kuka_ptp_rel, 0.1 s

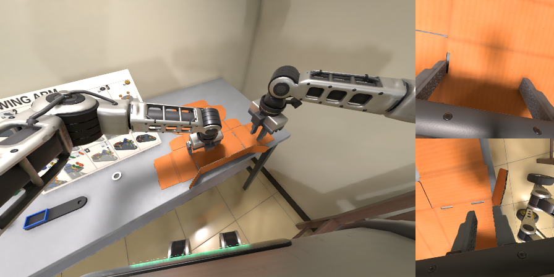R joints 78 57 -89 112 79 -82 125, 413 -234 104, 4 2 -100, -94 -34 -5, 24. L joints 78 2 -107 82 64 -75 103, 444 -39 17, 26 7 -96, 26 -96 0, 109. Torso joints 427. Base. Head -8 52. Camera 113 -10 494, 62 -9 -78, -14 -99 0

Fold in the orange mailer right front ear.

R: PTP_REL {A1 -0.68, A2 3.23, A3 -0.02, A4 2.55, A5 -0.23, A6 1.47, A7 -4.72}
R: GRIP(0.0)
L: GRIP(110.0)
